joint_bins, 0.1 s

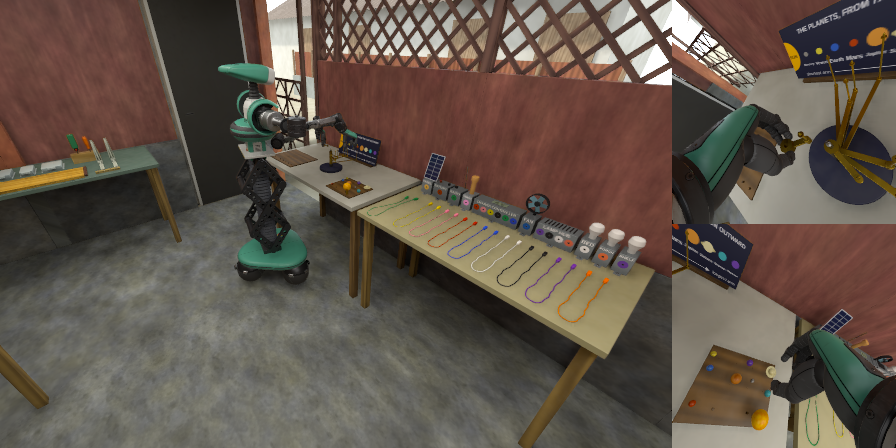R joints 96 77 -98 113 -114 57 -138, 500 -316 1072, 0 0 -100, 100 2 0, 20, tips 15 22 125, 15 72 125, 6 43 74, -10 40 66, -21 39 60. L joints 26 -6 -29 97 -36 -115 74, 484 105 986, 5 2 -100, -48 -88 -4, 15, tips 15 -31 124, 24 -62 125, 6 -61 125, -10 -43 56, -22 -42 51. Torso joints 360. Base. Camera -320 -1976 1659, 34 78 -53, 92 -40 -1

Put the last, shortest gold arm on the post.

128 128 128 128 128 128 128 53 128 128 128 128 128 128 128 128 128 128 128 128 128 128 128 139 130 121 118 140 128 133 2 128 128 128 128 128 128 128 128 128 128 128 128 128 128 128 128 128 128 128
